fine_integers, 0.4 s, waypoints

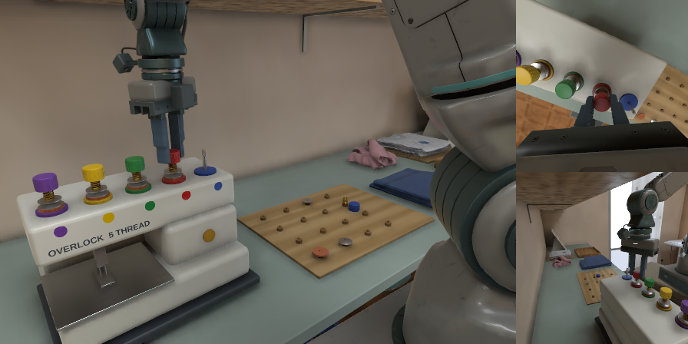R 506 145 254, 0 0 -100, 53 -85 0, 27. Base. Camera -44 329 418, 79 -51 -34, -55 -83 -2
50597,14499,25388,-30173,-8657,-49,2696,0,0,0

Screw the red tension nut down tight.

50540,14509,25303,-30120,-8586,-96,3996,-6,3,1
